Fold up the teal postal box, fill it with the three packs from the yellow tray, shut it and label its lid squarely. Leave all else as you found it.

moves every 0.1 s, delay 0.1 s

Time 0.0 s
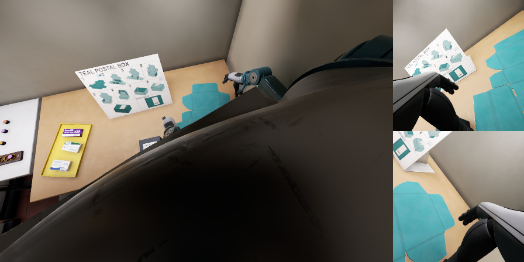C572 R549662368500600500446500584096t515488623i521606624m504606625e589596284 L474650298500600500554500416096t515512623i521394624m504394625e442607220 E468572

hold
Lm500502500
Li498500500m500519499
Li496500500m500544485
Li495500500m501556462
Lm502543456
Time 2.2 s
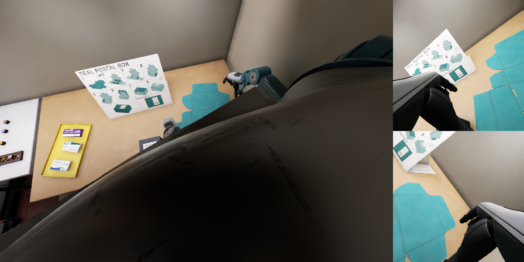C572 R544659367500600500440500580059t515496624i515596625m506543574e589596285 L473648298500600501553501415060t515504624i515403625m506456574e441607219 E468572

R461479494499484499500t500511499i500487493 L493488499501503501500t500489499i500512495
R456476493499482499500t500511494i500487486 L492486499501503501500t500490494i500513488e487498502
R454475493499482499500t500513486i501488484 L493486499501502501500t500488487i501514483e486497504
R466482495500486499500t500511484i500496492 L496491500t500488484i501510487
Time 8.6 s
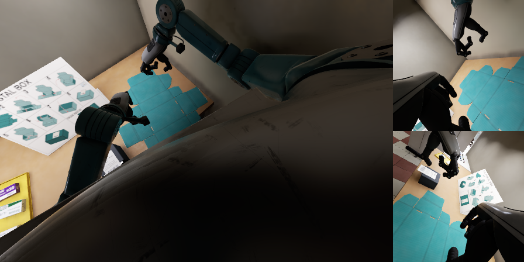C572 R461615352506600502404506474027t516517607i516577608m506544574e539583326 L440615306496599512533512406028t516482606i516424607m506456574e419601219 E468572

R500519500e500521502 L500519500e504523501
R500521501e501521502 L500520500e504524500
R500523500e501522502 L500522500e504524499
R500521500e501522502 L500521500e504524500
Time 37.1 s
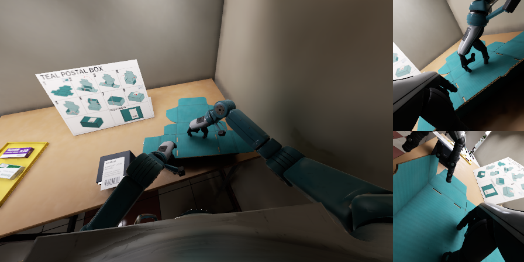C554 R501641344500600502401500514034t515513624i515581625m506543574e569595287 L475631309519598506504505400071t515512623i516396624m506457574e423611230 E494554

Ri503499500 L479499502499510500500
L475497504499514500500
L472493505500517500500
Ri502498501 L471489507500518501500
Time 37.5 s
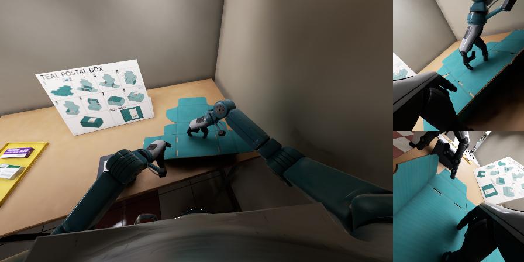C554 R502641344500600502401500515034t515513624i515581625m506543574e569595287 L465628309519598502483505402071t515512623i516395624m506456574e408606232 E494554

L477490507500514501500
L489495505500507500500
Ri502498501
hold
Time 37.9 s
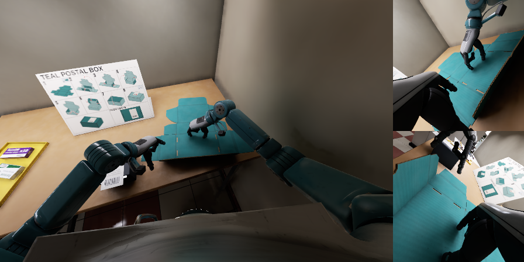C554 R501641344500600502401499514034t515513624i515580625m506543574e569595287 L460626311518598500474505404071t515512623i516395624m506456574e400601234 E494554

hold
L499489501t500493501i500505501
Rt500506501 L499478500500501500500
L498473494499505499500t500495501
L496476486498510498500t500492502i500505501m500500499
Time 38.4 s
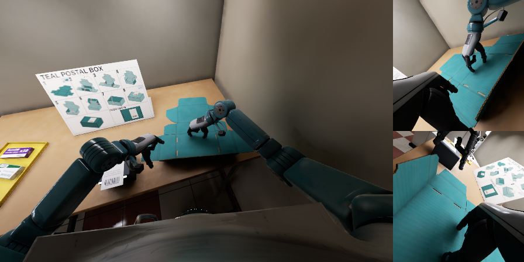C554 R501641344500600502401500515034t515513625i515580626m506543574e569595287 L460620310519598500472505404061t515506624i516403626m506456574e398599236 E494554

L494485480497515496500t500499500i500496499m500500501
L493495476497517495500t500496501i500498500m500501500
Rt501506499 L493507475497518495500t500489501i500505501m500500498
L494517475497518495500t500478501i500518502m500500497
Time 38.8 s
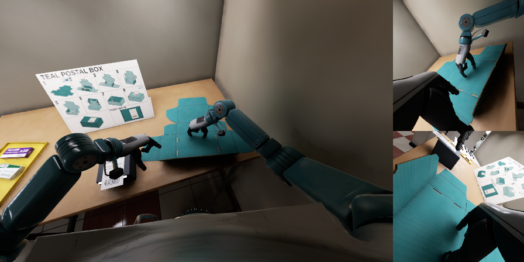C554 R501640344500600502401500515033t515513625i515580626m506543574e569595288 L458614300523597493452505412057t515502625i516404627m506457574e388591231 E494554

Ri503498500 L494527476497517495500t500479501i500519502m500500497
L494535479497514496500t500488500m500500497
L497538488498505498500t500520498i500483497m500500502
L500537499499497499500i499479497m500500502
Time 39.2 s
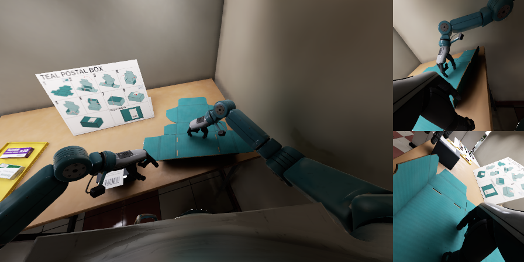C554 R502641344500600502401500515034t515513624i515581625m506543574e569595287 L456626290526595484435505424027t515481626i516423629m506457570e384587223 E494554

L502529510499492500500m500500504
Rt500506500 L501519518500489500500
L502510523500486500500i500499499
L503505525500483500500
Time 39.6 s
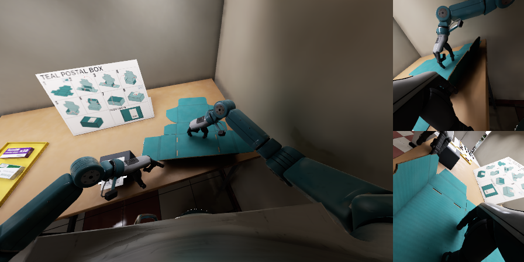C554 R501641344500600502401500515034t515513624i515581625m506543574e569595287 L456637294529595486445505417060t515504625i515402626m506457574e390594222 E494554

L506501526500482501500
L509500525500482501500
L514496523501482501500i500498500
L517493519501483502500
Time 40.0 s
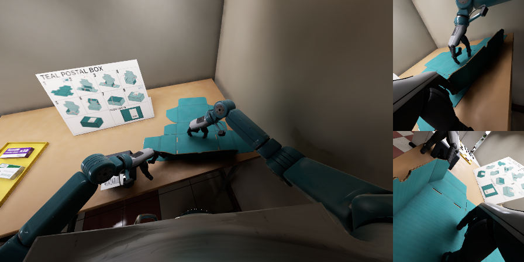C554 R501641344500600502401500515034t515513624i515581625m506543574e569595287 L460637305531595494468504405060t515505624i515403626m506457574e401602224 E494554

L521490515501484503500i500497499
L523489510501485504500
L525490506501486505500i500497499
Ri502497501 L526491502500488506500
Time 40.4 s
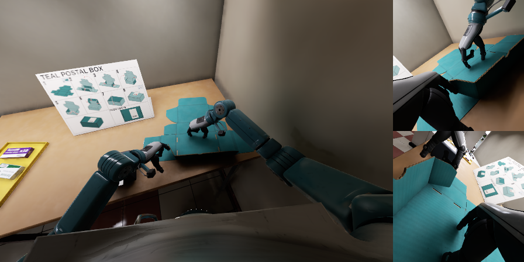C554 R501641344500600502401500515034t515513624i515581625m506543574e569595287 L470632310526596503493505400061t515505624i515402625m506457574e417610226 E494554

L528494500500489507500
L529497499500490507500e534506509
L528499498500491506500e524503513
L524501498500493505500i501500500e517501514
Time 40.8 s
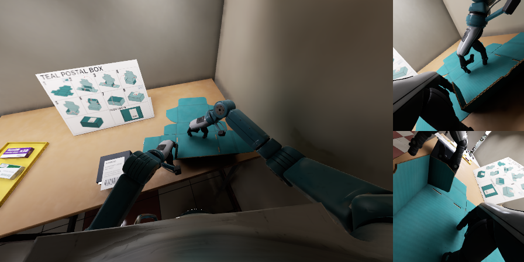C554 R501641344500600502401499515034t515513624i515580626m506543574e569596287 L480631310517598506507505400061t515505624i514400625m506457574e432613231 E494554

L515501500500496503500e510501510
Li501501500
Li500501500
Rt501507501
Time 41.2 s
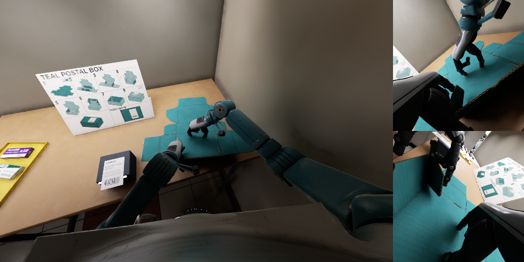C554 R501641344500600502401499515034t515513624i515580626m506543574e569595287 L485630309513599507512505401061t515505624i516401625m506457574e434613233 E494554

Lt501493500i506505501
Ri503497500 Lt503478500i506516502
L500502501t504464500i505521502
L500502501t502473501i501505499
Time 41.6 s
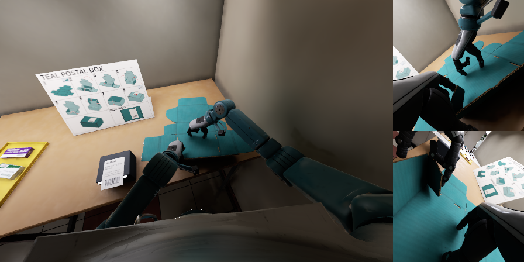C554 R501640344501600502401500515033t515513625i515580625m506543574e569595288 L485630309513599507512505401036t518486625i521414627m506457574e434613233 E494554

Rt501507499 Lt502478500i500513499
Lt502479498i500521497
Lt502473494i501521498
Ri502498501 Lt502469489i500519496
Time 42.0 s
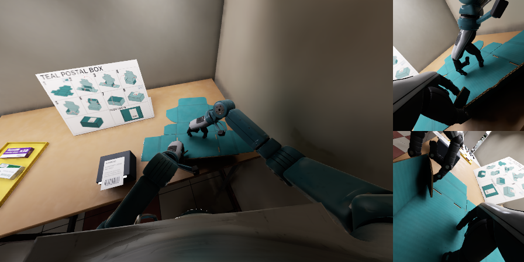C554 R501641344500600502401500514034t515513624i516580625m506543574e569595288 L485631309513599507512505401000t520456624i522433625m506457574e434613233 E494554

Lt501475490i500517496
Lt499484493i499514497
Ri501498501 Lt497493496i499511499
hold
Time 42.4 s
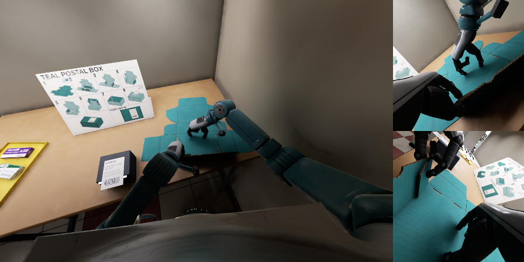C554 R501641344500600502401499514033t515513624i516580626m506543574e569595287 L485630309513599507512505401000t519455624i522437625m506456575e434613233 E494554

Ri501498500 Lt494507501i499496501
Lt494508501i499494500
Rt502507500 Lt499502500i500497500
Lt504496500i501502500
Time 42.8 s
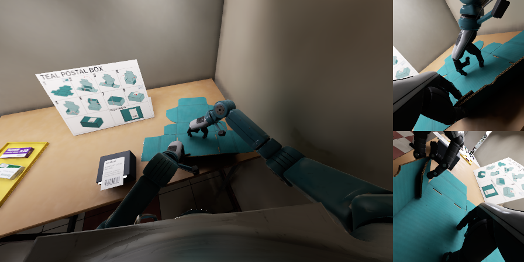C554 R501641344500600502401500514034t514513624i515580625m506543574e569595287 L485631309513599507512505401003t514463625i521433626m506457575e434613233 E494554

Lt505495500i501503500
Li501501501
Lt501498501
Lt500513503i500488503
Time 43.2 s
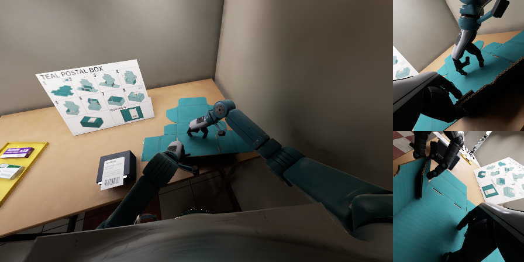C554 R501641344500600502401500514034t514513624i515580625m506543574e569595288 L485631309513599507512505401000t518460625i522434627m506457575e434613233 E494554

Rt503507500 Lt499534502i498469500
Lt498547498i497463497
Lt498533497i494465491
L497501501t498522496i494484495
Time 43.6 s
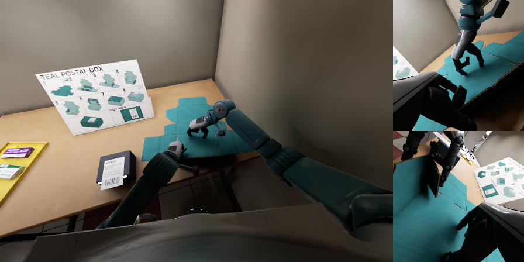C554 R501641344500600502401500514034t514513624i515580625m506543574e569595287 L485630309513599507512505401059t516501626i519397625m506457574e434613233 E494554

L492501501500500499500t499510497i496497498e488498500
L488502500500501498500t500507498i499504501e482497500
L486502501500502498500t500504499e481497497
L486502501499502497500e482497496
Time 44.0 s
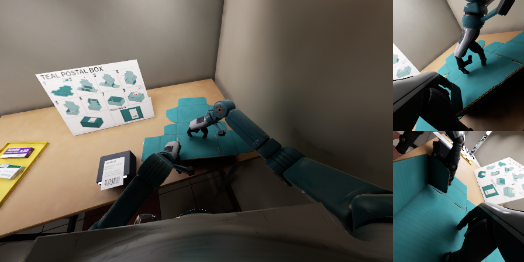C554 R501641344500600502401500514034t515513624i515580625m506543574e569595288 L480631309516598507510505401071t515511623i516395623m506457574e428612232 E494554

Rt504507500 L486501502499503497500i500501501e482497496
L485500502500505498500
L483499502500508499500i499500500
Ri502498501 L480499502500510500500t500501500
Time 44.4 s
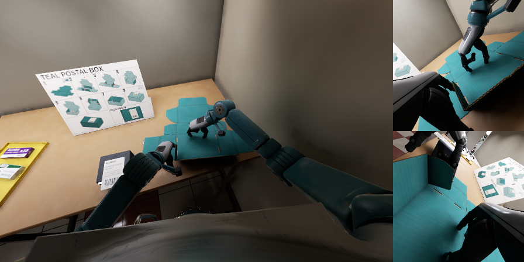C554 R501641344500600502401500514034t515513624i515580625m506543574e569595288 L473630309519598505501505400071t515512623i515395624m506457574e419610231 E494554

Ri501498501 L475498503500513500500i500499500
L472494505500516500500
L471490507500518501500
L476490507500515501500
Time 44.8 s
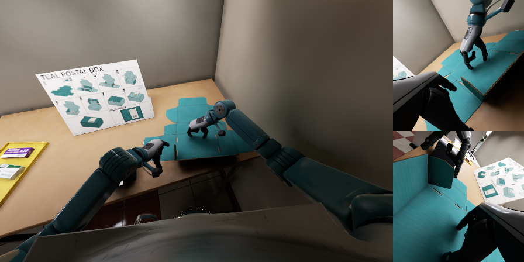C554 R501641344500600502401499514034t515513624i515580626m506543574e569595287 L463628310519598501481505402072t515513623i515394624m506457574e403603233 E494554

L487494505500508500500
hold
hold
hold
hold
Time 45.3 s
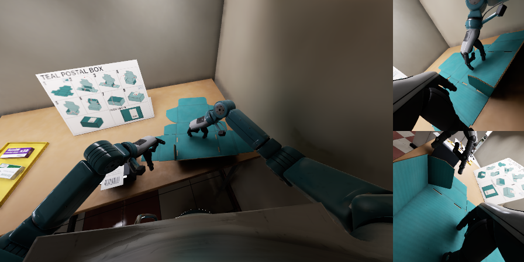C554 R501641344500600502401500514033t515513624i515580625m506543574e569595287 L460626310519598500474505404072t515513623i515394624m506457574e399600234 E494554

hold
Rt505508500
hold
hold
Ri501499500
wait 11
Rt506507500 L496504505501505501500t500497501i500506502
Ri501498501 L492507508502511501500t500491502i500512502
L490508510503513501500t500487501i500516499
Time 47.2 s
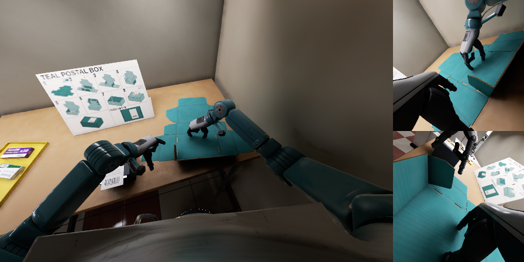C554 R501641344500600502401500514033t515513624i515580625m506543574e569595288 L459628312518598500467506406066t515509624i515400625m506457574e396598235 E494554

L490507511503513501500t500488501i500512497
Ri501499501 L490506511503513501500t500491497i500510490
L489505511503513501500t500491492i500511484
L489504511503513501500t500489485i501510486
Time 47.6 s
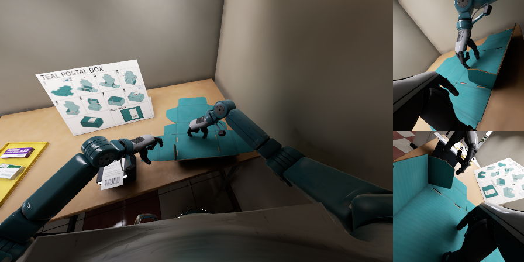C554 R501641344500600502401499513033t515513624i515580626m506543574e569595287 L454630316516599502449510415042t515495622i516418616m506457574e391593237 E494554

L490504512502513501500t500490485i500503493
Ri501499500 L490504512502513501500t500496491i500502497
L490504512502512500500t500497496i499499500
L489504512503512500500t500496500i501504499m500500499
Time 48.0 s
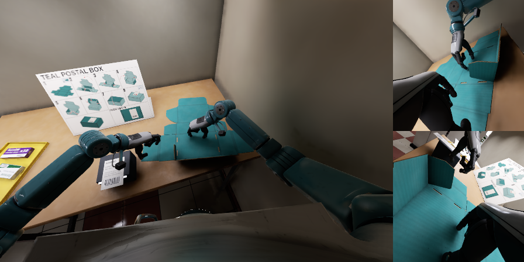C554 R501641344500600502401499514033t515513624i515580626m506543574e569595287 L451631320515599502435512425031t516486609i516423608m506457574e388589242 E494554

Ri501499500 L489503512503512501500t500498498i500501499m500499500
L490504512502512501500t500496499i501505498m500500499
L491505512502512501500t501491497i501509497m500500497
L491505512502512501500t500500499i500500501m500501500
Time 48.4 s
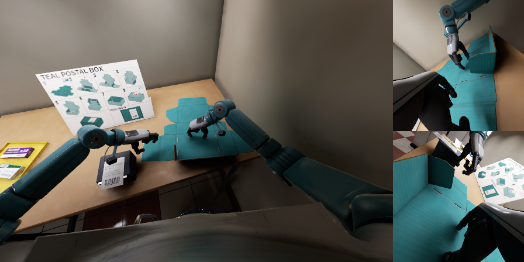C554 R501641344500600502401500514033t515513624i515580625m506543574e569595288 L446633325514599504421514440023t516480607i517428606m506456573e387587247 E494554

L491506511502512501500i499496501m500500501
L491508511502512501500
L491509510501512501500t500502500
L491510509501511501500
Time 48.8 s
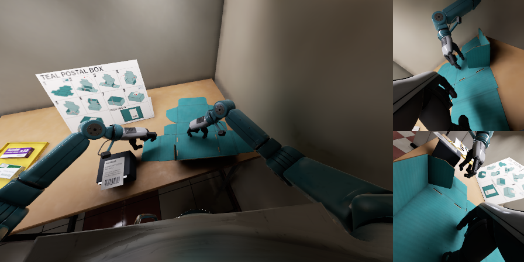C554 R501641344500600502401500514033t515513624i515580625m506543574e569595288 L442635328514599504413514453027t516482606i516424607m506456574e389587252 E494554

L492511508501510501500
L494515507501509501500
Ri501499501 L496518506501507501500
L498520503500504500500
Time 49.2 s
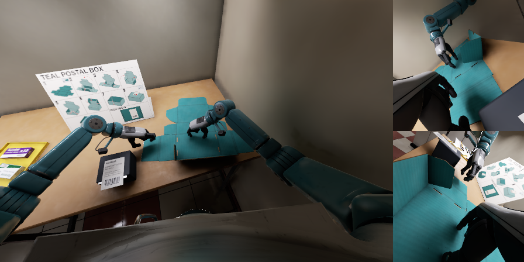C554 R501641344500600502401500514033t515513624i515580625m506543574e569595288 L439641331513599504407514467027t516482606i516424607m506456574e393588257 E494554

L501518502
L504512502
L506505502
L506504501
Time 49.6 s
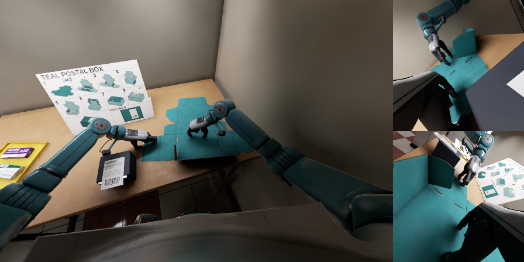C554 R501641344500600502401499514033t515513624i515580626m506543574e569595288 L440645332514599504406514468027t516482606i516424607m506456574e395589258 E494554

L504504501500500500500
hold
Rt507507500
hold
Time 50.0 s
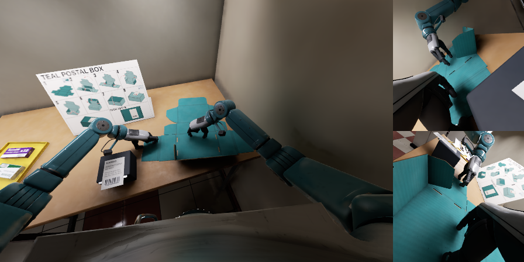C554 R502641344500600502401499514033t515513624i515580626m506543574e569595288 L441645332512599504406513469029t516483607i516424607m506456574e395589258 E494554

L504504501t501499500
L506504502
L507504502
L507504501t501498499
L506503501t500497499
Rt507508500 L506500501t500496499
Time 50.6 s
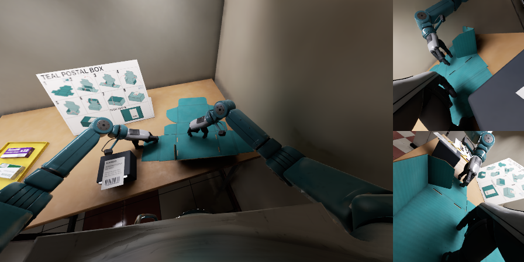C554 R502641344500600502401499513034t515513624i515580626m506543574e569595288 L441645332512599504406513469030t516485607i516424607m506456574e396589258 E494554

L506497501
L506494501t501495498
Ri500501500 L507490502
L507488502
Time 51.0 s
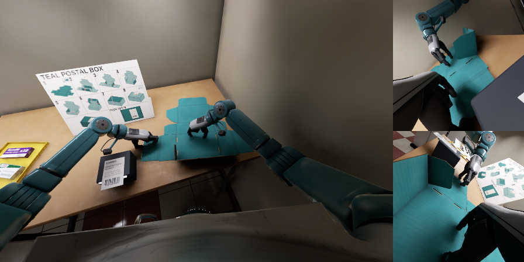C554 R502641344500600502401500513034t515513624i515580626m506543574e569595288 L441643332512599504406513469030t515485608i516424607m506456574e395588258 E494554

L509487502t502494497
L510486502
L511485502
L512487502t501495497
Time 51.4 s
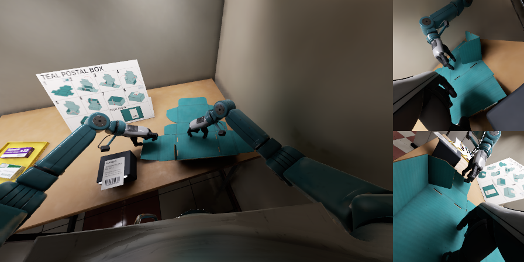C554 R502641344500600502401500513034t515513624i515580625m506543574e569595288 L443636332512599504406513469028t516483607i516424607m506456574e394587258 E494554

L510493502
hold
hold
Lt499498499
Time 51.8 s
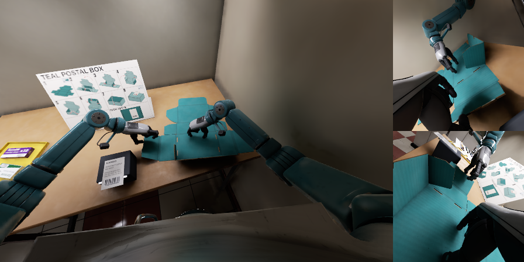C554 R502641344500600502401500513033t515513624i515580625m506543574e569595288 L444634332513599504406513469025t517480605i516424607m506456574e393586259 E494554

L506502501
L512497501t499499499
L519491502500500499500
L525490503t499500500
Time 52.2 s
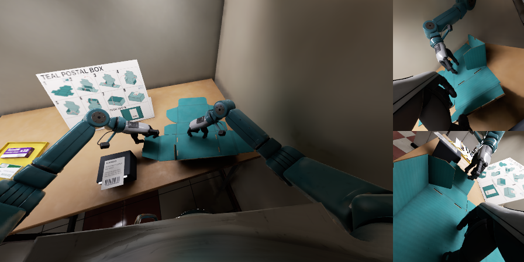C554 R502641344500600502401500513033t515513624i515580625m506543574e569595288 L448630333513599505406514469025t517480605i516424607m506456574e393586260 E494554

Ri501500501 L528492503
L530496503t499501500
L530500504
L529506504
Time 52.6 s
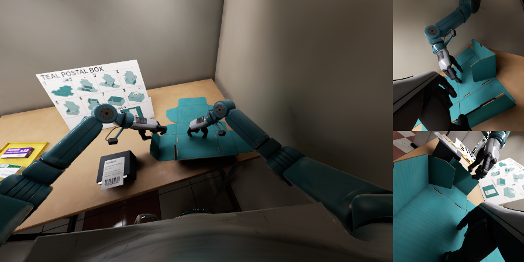C554 R501641344500600502401500513033t515514625i515581626m506543574e569595288 L459627333513599504406514469026t516481606i516424607m506456574e397587263 E494554

L526506505t500502500
Ri501500500 L522509503500500499500t500502500
L516510503
Rt507507500 L509507502t501501500
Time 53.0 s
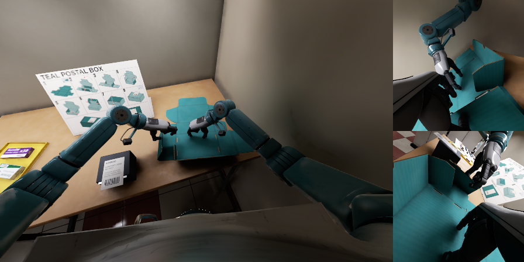C554 R502641344500600502401500513033t515514624i515581625m506543574e569595288 L467631334514599504406514469027t515482606i516424607m506456574e403589266 E494554

L501503501t501501500
L490499500
L479498499
Rt507506500 L471501499
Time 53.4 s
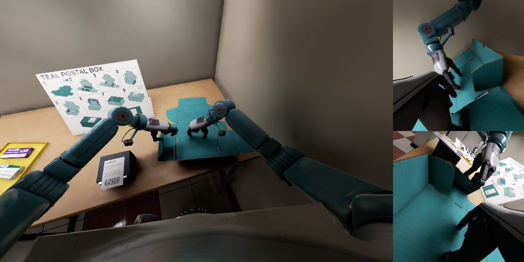C554 R502641344500600502401500513033t515514624i515581625m506543574e569595288 L462630334514599504406514469028t516483606i516424607m506456574e401589264 E494554

L467506499
Ri501499501 L470511498
Ri500499501 L476512499
L487509500
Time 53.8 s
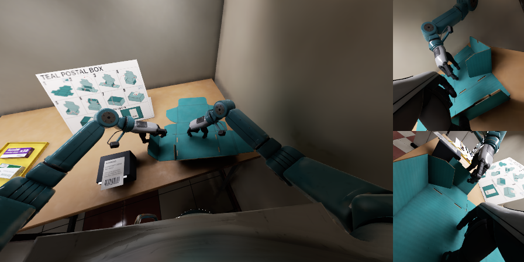C554 R501641344500600502401500513033t515514625i515580625m506543574e569595288 L451633332514599504406515469028t516483606i516424607m506456574e396588260 E494554

L495504501
hold
hold
L493494502501499501500
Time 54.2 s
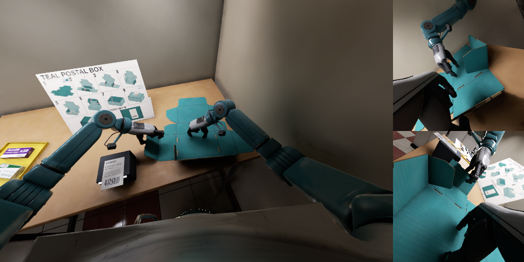C554 R501641344500600502401500513033t515513625i515580626m506543574e569595288 L450634332514599504406514469028t516483606i516424607m506456574e395588260 E494554

L486486503502499502500
L481480512503498504500
L481479523504497505500
L491489535504497505500
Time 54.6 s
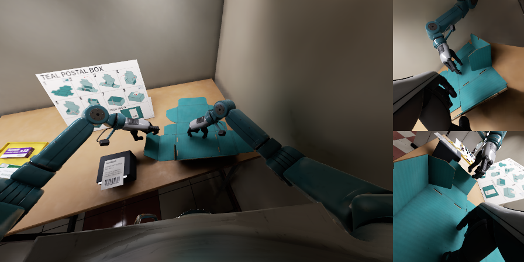C554 R501641344500600502401500513033t515513625i515580626m506543574e569595288 L443626337508599509406511467028t516483606i516424607m506456574e392584261 E494554

L503501542504497503500
Rt507506499 L515513541505498502500
L523521536505499501500
L529526528505499501500
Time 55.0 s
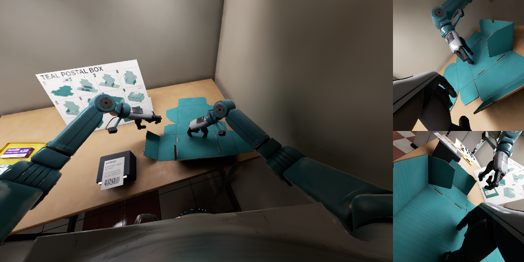C554 R501641344500600502401499513033t516514624i515580626m506543574e569595288 L447630353505599516407511465028t516483606i516424607m506456574e403584272 E494554

Ri501500500 L532529521504500501500
L528529514503500500500
Rt506505500 L521527508
Rt506505501 L512524504
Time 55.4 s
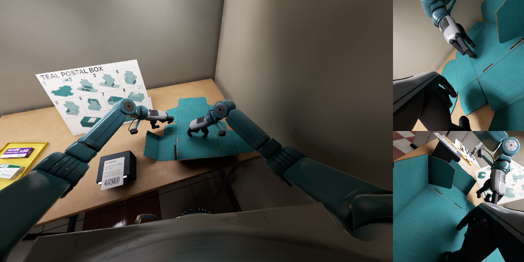C554 R501641344500600502401499513033t516514624i515580625m506543574e569595287 L459642360505598520407512465028t516483606i516424607m506456574e415587277 E494554

L506519502501500500500
Rt505505501 L504511502
L506504502
Lt500499500
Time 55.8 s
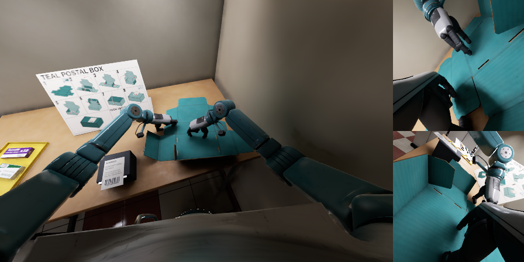C554 R501641344500600502401500514033t516514624i515580625m506543574e569595288 L461645360505598520407512465028t516483606i516424607m506456574e418588278 E494554

hold
hold
L502503501
L504503502
Rt505504500 L505503502
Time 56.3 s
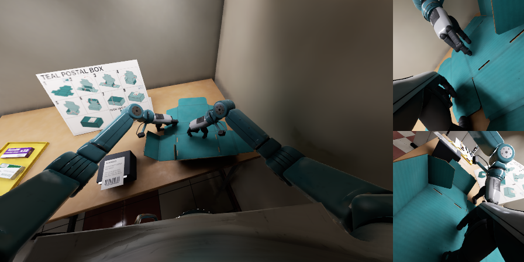C554 R502641344500600502401500514033t516514624i515580625m506543574e569595288 L462645360504598520407511465028t516483607i516424607m506456574e418588278 E494554

L506503501
Ri501500501 L506503501
L506501501
Rt504505500 L505498501
